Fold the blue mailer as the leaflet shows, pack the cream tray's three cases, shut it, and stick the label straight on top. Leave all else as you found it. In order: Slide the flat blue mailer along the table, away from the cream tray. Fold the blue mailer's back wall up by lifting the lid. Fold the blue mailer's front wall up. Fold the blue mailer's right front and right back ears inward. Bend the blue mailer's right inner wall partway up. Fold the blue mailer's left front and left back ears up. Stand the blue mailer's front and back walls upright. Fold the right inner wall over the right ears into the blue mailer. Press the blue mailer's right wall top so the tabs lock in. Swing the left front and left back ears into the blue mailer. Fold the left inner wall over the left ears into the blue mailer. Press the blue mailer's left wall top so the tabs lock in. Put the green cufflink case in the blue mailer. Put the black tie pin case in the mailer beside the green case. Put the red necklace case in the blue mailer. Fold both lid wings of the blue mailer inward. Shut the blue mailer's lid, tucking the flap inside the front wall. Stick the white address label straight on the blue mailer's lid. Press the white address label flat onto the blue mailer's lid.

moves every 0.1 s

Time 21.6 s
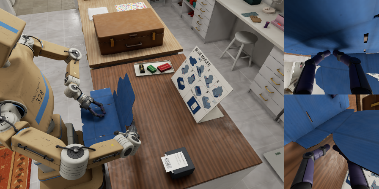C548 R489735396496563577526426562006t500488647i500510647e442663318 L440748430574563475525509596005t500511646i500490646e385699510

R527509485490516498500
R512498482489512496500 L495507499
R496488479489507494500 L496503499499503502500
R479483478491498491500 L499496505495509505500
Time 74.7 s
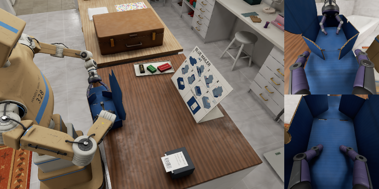C548 R443748429475573564593500536044t500469646i500530646e444678334 L429743467533538413407501464123t500571646i500432648e352703532

Lt500499500i500499499
L499498500t500495501i500507501
Ri500503501 L499498500t500500499i500497499
Lt500496499i500503499
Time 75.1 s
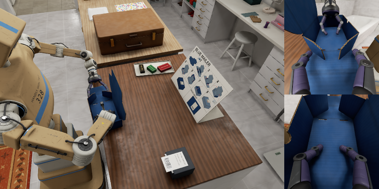C548 R443748429475573564593500536044t500469646i500530646e444678334 L429743467533538413407501464112t500566648i500438649e352702532

Rt500501501 L499498499t500491499i500505498
L499498498501500501500t500489500i500508499
L500499497t500499500i500501500
Ri500504501 L500499497t500493501i500513501
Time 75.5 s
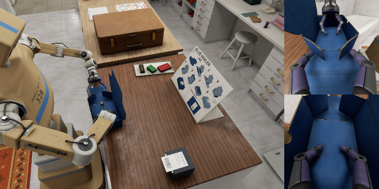C548 R443748429475573564593500536044t500469646i500530646e444678334 L429743467533538414407500464099t500558647i500442647e352702532

L500499497t500500499i500503499
L500499497t500498499i500502499
L501499496501500500500i500501499
L501498494t500492501i500513500
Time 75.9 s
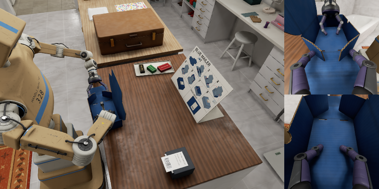C548 R443748429475573564593500536044t500469646i500530646e444678334 L429743465533539414407500464094t500557646i500446647e353703532

L503498489501500500500t500486501i500521500
L505499484502500501500
L507498479502500501500t500495500i500506500
Ri500504501 L509498475503500501500t500503499i500491500
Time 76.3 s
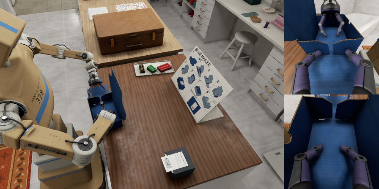C548 R443748429475573564593500536044t500469646i500530646e444678334 L431743461532541415406500465065t500546647i500464647e356704529

Ri500505502 L509498475t500514499i500477500
L508498477502500500500t500515499i500476499
L506498482502499500500t500514499i500479498
Rt500499500 L505498485t500506499i500488498
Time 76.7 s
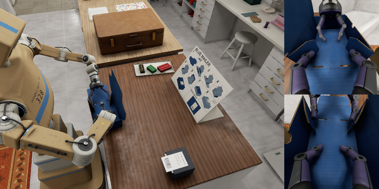C548 R443748429475573564593500536044t500469646i500530647e444678334 L435743450532544416407500464100t500559646i500442647e361706525

L504499487t500510499i500485498
Ri500506501 L504499487501500501500t500510498i500487498
L504499488t500511498i500489498
Rt500501500 L504499487t500512497
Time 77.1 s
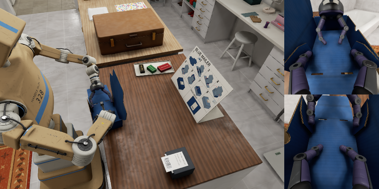C548 R443748429476573564593500536044t500469646i500530647e444678334 L437743446532546417407500464109t500562646i500437647e363707522

L502499490i500489497
Ri500506501
Ri500506501 Li500487496
Ri500505501
Li500486495
Rt500499500
hold
Ri500504501 Li500485495
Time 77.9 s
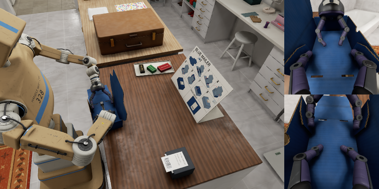C548 R443748429476573564593499536046t500469645i500531646e444678334 L438743445532546417407500464107t500561646i500438648e364708521

L498499498t500500499i500497498
Rt500500501 L494499510499501499500t500491500i500508499
L489499525498501499500t500490500i500509499
L485498535497500499500t500491500i500511500
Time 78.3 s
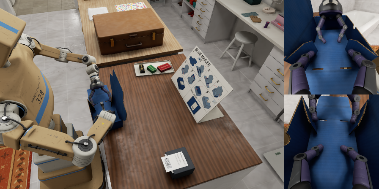C548 R443748429475573564593500536045t500469646i500532647e444678334 L436743449532544416406500465094t500554646i500444647e361707524

Rt500499501i500503501 L484497537497500499500t500495500i500512500
L484495537498500499500t500497500i500512500
L482492537t500496500i500512500
L476487534499500499500t500494500i500512500
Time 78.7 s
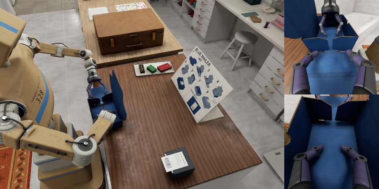C548 R443748429475573564593500536045t500469646i500531647e444678334 L428740467533542415407500464072t500547646i500458647e352703532

L471484529500500498500t500492500i500512500
Rt500498501i500503501 L467487519503501493500t500492500i500512500
Ri500502501 L464491511506501486500t500491500i500505500e456482516
L464496503510501478500t500489500i500505500
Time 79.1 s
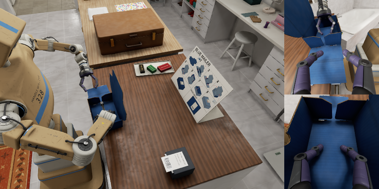C548 R443748429475573564593500536045t500469646i500531647e444678334 L414736475539542418408516465051t500537646i500469647e335696540

L465501498513501472500t500496500i500507499
L466504496514501469500t500489497i500521494
L467505496514501468500t500497499i500504499
L467508496515500468500t500489498i500509498
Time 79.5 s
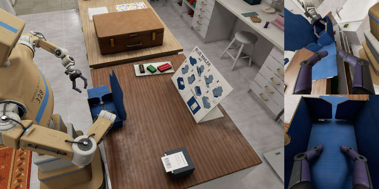C548 R443748429475573564593500536045t500469646i500531647e444678334 L400738473555537426425562475030t500528645i500481644e315687542

Ri500502501 L471511497516499469500t500501502i500489503
L478518500518498470500
Rt500498500 L485526502519496471500
L493534505520494472500
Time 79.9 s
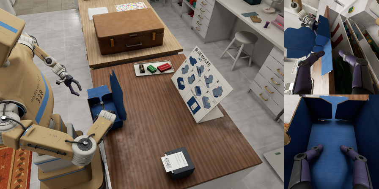C548 R443748429475573564593500536045t500469646i500531647e444678334 L392746474572528437459591493039t500528646i500473647e303687537

Ri500501500 L499539507521492473500
L503540507520492476500
L506535506517494481500
L509527504511496488500
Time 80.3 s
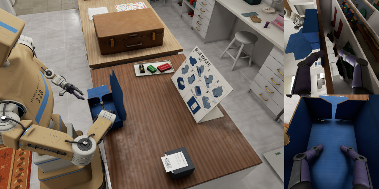C548 R443748429476573564593500536045t500469646i500531646e444678334 L394761477584518449488598514040t500529646i500472647e300702523

L510518502506498495500
L507510501502499498500
L504505501
Rt500499501
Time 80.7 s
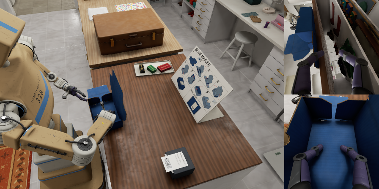C548 R443748429475573564593500536045t500469646i500531646e444678334 L397767478586515452493598518040t500529646i500472647e303707519

Ri500501501
L499499499501500500500
hold
hold
L512496501
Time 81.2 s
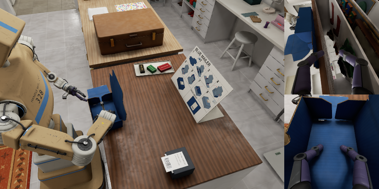C548 R443748429475573564593500536045t500469646i500531647e444678334 L397767478586515452493598519040t500529646i500472647e303707519

L524492501500501501500
L524486501501502501500
L517480501502504501500
L509474501502505502500
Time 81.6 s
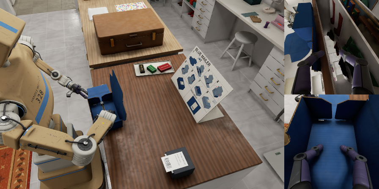C548 R443748429475573564593500536045t500469646i500531647e444678334 L406762479585517450492598520040t500529646i500472647e307707522

L505469500502507503500t500503500i500497500
L503466496503509504500i500496500
L504465493503510504500
L507466490503511504500i500496500
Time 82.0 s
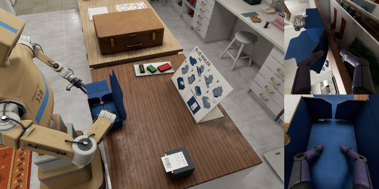C548 R443748429475573564593500536045t500469646i500531647e444678334 L408749477577524441490596525044t500531646i500471646e309699532

L510468486503512504500t500503500i500492500
L512471484503513505500i500492500
L514475482502513505500i500492500
L517478482502513505500
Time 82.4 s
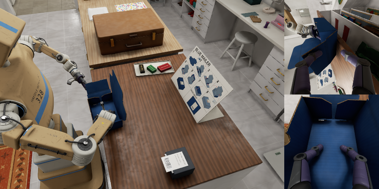C548 R443748429475573564593500536045t500469646i500531647e444678334 L413737471564531430488594531052t500534646i500466646e319695538

L519483483501512505500
L521487486500510504500
L521491488500509504500
L519494490500508503500i500499501
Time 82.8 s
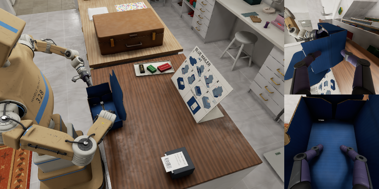C548 R443748429475573564593500536045t500469646i500531647e444678334 L421732465550535421487593533054t500534646i500463646e334698538

L517495491500507502500
L512496493499505502500i500500501
Ri500501500 L507497496500503501500i500501500
hold
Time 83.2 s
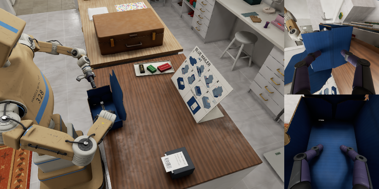C548 R443748429475573564593500536045t500469646i500531647e444678334 L427731462543536417487593534054t500534646i500463647e344700536

Ri500501500 Li500501500
Ri500500501 Li500501500
Li500502500
L500500498500499500500t500498500i500505500
L501501494499492497500t500495499i500506499
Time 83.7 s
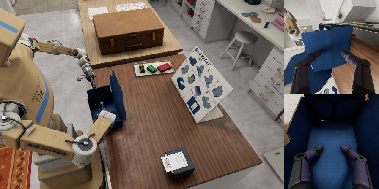C548 R443748429475573564593500536045t500469646i500531647e444678334 L427731462543536417488593534053t500534646i500465647e344700536

Ri500501500 L502502489499486494500t500500499i500502500
Ri500501500 L502503488502487495500t500501500
L503503489505491498500
Rt500499501i500499500 L504504490510496502500
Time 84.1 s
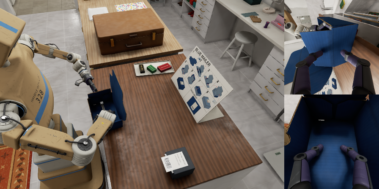C548 R443748429475573564593500536045t500469646i500531647e444678334 L429732458558535426488593534049t500533646i500468646e337705533

Ri500499500 L504504491514499506500t500501500i500498501
L503504491518501508500i500498501
L503504490521501509500i500499501
L502505490525501511500
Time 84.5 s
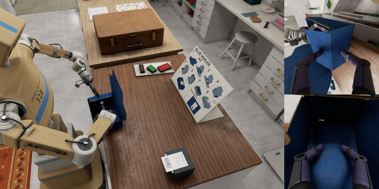C548 R443748429475573564593500536045t500469646i500531646e444678334 L430735455554556437479581554052t500534646i500465647e349704532

L502506490528501512500t500499500i500501500
L503506491530501511500t500495499i500508498e587464476
L503507492531501511500t500494499i500510498e590447467
Ri500499500 L502508494531500511500t500494499e584433457
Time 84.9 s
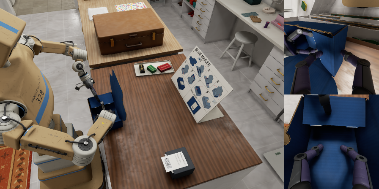C548 R443748429475573564593500536045t500469646i500531646e444678334 L431739452542584465469550581045t500531645i500470646e382691523

L502509496529500511500t500495500e569427450
L503511500525500511500i500503500e549438449
L503510503521500511500t500495499e530459453
Rt500498500i500498500 L502508504515500511500t500493499i500505500e518473462
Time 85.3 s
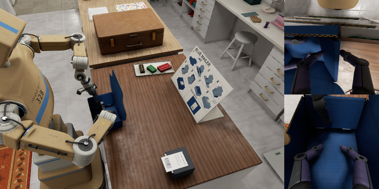C548 R443748429475573564593500536045t500469646i500531646e444678334 L432743451528596496465514593040t500528645i500472645e403667504

L502507504511500511500i500506500e512479469
L501506504507500509500t500495499i500507499e506487481
L501504504503500508500t500494499i500509499e503493489
L500502505500500507500t500493499i500509499e501495497
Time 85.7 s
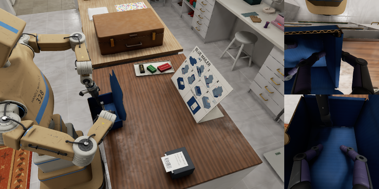C548 R443748429475573564593500536045t500468646i500531646e444678334 L432746453516598507464500593030t500524644i500477645e406660494

Ri500499501 L500501505499500505500t500493499i500509499e500495501
L500500505498500504500t500492499i500510498e500495503
Rt500499501 L500500506498500503500t500492498i500513496e501495502
L500500506499500503500t500492498i500516496e499494503
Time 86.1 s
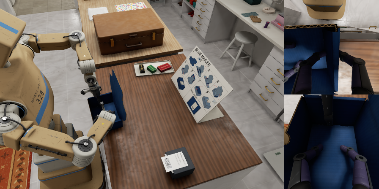C548 R443748429476573564593499536045t500469646i500531647e444679334 L432746454508600504465499593024t500519644i500479645e406658495

L500500506499500502500t500491497i500517495e499494503
L499500505i500519494e499497503
L499500505499499500500t500491497i500520493e500497503
Ri500498500 Lt500491496i500522492e500494501
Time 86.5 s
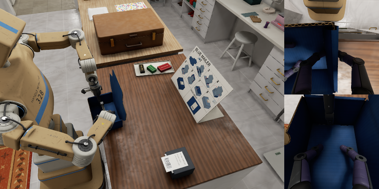C548 R443748429476572564593500536045t500469646i500531647e444678334 L432746454506600502465500594021t500517644i500479646e406656496

Lt500490496i500523491
Rt500499500 L499500504501500500500t500489496i500524491
Lt500489495i500525490
Ri500498499 Lt500488495i500527489
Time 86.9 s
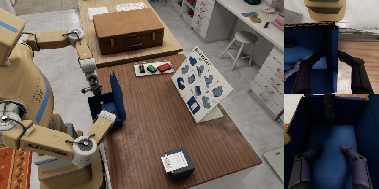C548 R443748429476572564593499536045t500469646i500531647e443678334 L432746455505600502465500594021t500516644i500479645e406654496

Lt500487495i500528489
Lt500486494i500528488
Li500529487
Lt500485493i500530486
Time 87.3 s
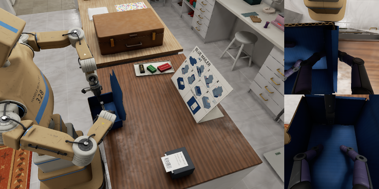C548 R443748429475572564593500536044t500469646i500530646e443678335 L432746455506600502465500594020t500516644i500480645e406654496

Ri500499500
Rt500498501 Lt500483492i500531485
Lt500482492i500530486
hold
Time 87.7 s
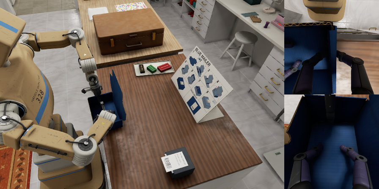C548 R443748429475573564593500536044t500469646i500530646e443678334 L432747456505600503464499593005t500512643i500491643e406655496

Lt500482493i500521490
hold
Lt500488495i500514494
Ri500499501 L499498499t500498498i500504498
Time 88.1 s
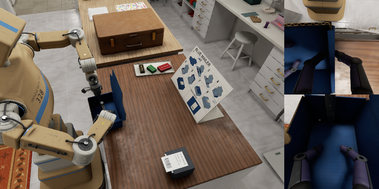C548 R443748429475573564593500536044t500469646i500530646e443678334 L432746456505600503464499593004t500511644i500491643e406654496

L499497499t500502499i500499499
L498496500t500504499i500497499e501495500
L498493500500501500500t500499499i500501499e501490499
L498485500t500500499i500500499e500481499
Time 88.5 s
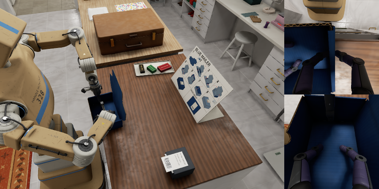C548 R443748429475573564593500536044t500469646i500530647e444679334 L432745456505600503465500594010t500515643i500489643e406652496

Rt500498500i500501500 L498475501t500511502i500487502e498474500
L498466501499499500500t500521503i500478503e496470500
L498463501498496501500t500513502i500485503e494470503
L499467501494489503500t500514501i500483502e493478510
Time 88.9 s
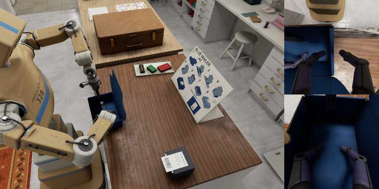C548 R443748429476573564593500536044t500469646i500530646e444679334 L432733456505600501463501593041t500531645i500473646e404640497

L499478502489481506500e492493522
L500487503484473508500e491508532
Rt500497501 L500494503480467509500i500496500e488518539
L499498503478463510500
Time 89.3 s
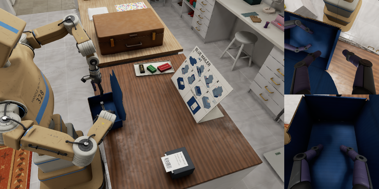C548 R443748429476573564593500536044t500469646i500530646e444679334 L432726456498598481432513572059t500538646i500463647e400641509

L499498503478461510500
L498498503478461510500
L498499503477462510500
L498499503477462510500
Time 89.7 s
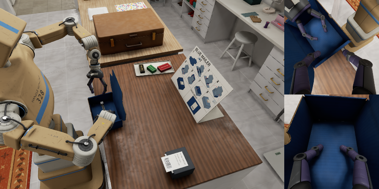C548 R443748429475573564593500536044t500469646i500530646e444679334 L432726456505587450403515517060t500538646i500462646e390654528

Ri500501501 L498499501478465509500e464531532
L498502500476471506500
Rt500497501 L498505499472479502500
L499510498468486497500
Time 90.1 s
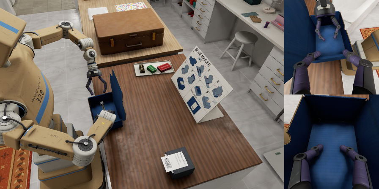C548 R443748429476573564593500536044t500469646i500530647e444678334 L432726456523566429404503472060t500538646i500462646e373669540

L500512497468493493500
L501513498475498492500
Ri500502500 L500513498483499493500
L499511497491500495500
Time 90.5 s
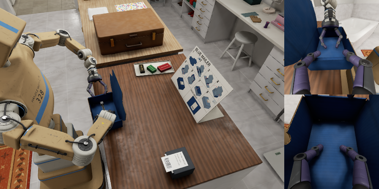C548 R443748429476573564593500536044t500469646i500530647e444678334 L432731455532534412406499465060t500538646i500462646e362683541

L499509498
Ri500502501 L499509499e504502497
L499510499
L499510500
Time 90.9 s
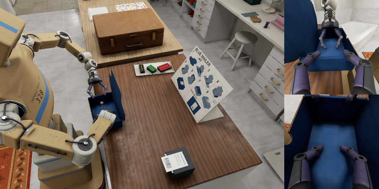C548 R443748429475573564593500536044t500469646i500530647e444678334 L433733455533530411406501465060t500539646i500462646e363685540

L498509500t500500501
hold
hold
Li500499500
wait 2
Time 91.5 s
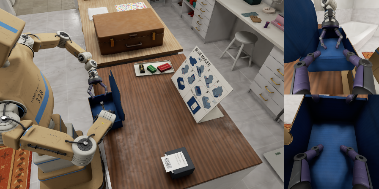C548 R443748429476573564593500536044t500469646i500530647e444678334 L433733454533530410406500465060t500539646i500463646e363685540

R499495498498497497500 L495495503i500498501
R500486499497492492500t500490501i500508500 L492482507t500499500
R503483502496486486500t500489501i500509500 L490472511502501498500
R504487503493481481500t500495499i500506499e509472524 L488471513505504496500i500501500
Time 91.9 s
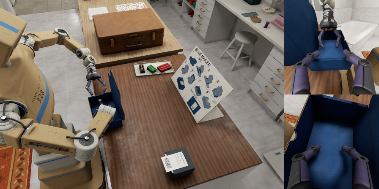C548 R444744429478579557586489549061t500459647i500537647e445674337 L430726458533533411406502466061t500538646i500460647e359681543

R505492503492477476500t500500499e509470532 L490477511510508493500
R506495503491475474500 L494484508515512490500
R507496503491473473500 L499489504520516488500
R507496503490472472500t500501500 L501491501523518486500
